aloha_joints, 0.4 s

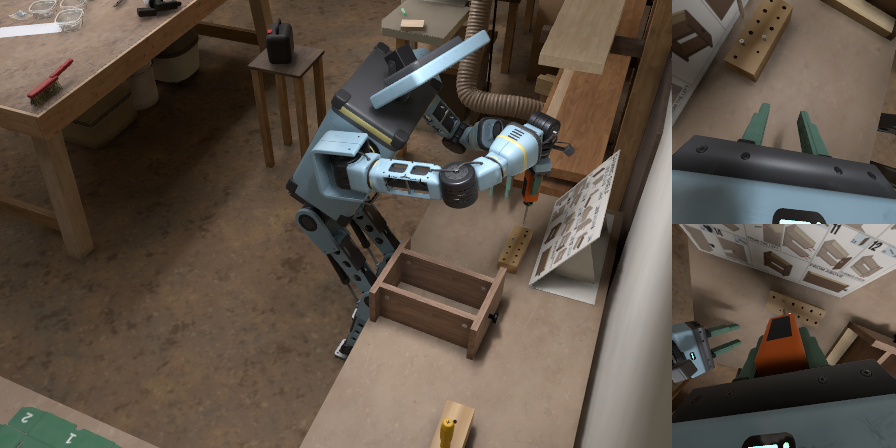R joints 126 9 -84 73 96 -99 -145, 549 -13 1031, 0 0 -100, 50 -86 0, 42. L joints 51 24 -23 123 62 -97 154, 438 97 875, 13 -60 -79, -98 -21 0, 40. Torso joints 400. Base. Camera 724 -1614 2312, -34 65 -68, 91 42 -5
[0.891, 0.421, -0.405, 2.142, 1.076, -1.689, 2.682, 0.36, 2.202, 0.160, -1.468, 1.278, 1.681, -1.736, -2.536, 0.38, 0.400, 0.000, 0.000, 0.000]

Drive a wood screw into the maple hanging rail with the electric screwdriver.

[0.880, 0.430, -0.399, 2.142, 1.080, -1.685, 2.671, 0.36, 2.200, 0.152, -1.466, 1.262, 1.675, -1.733, -2.545, 0.29, 0.400, 0.000, 0.000, 0.000]
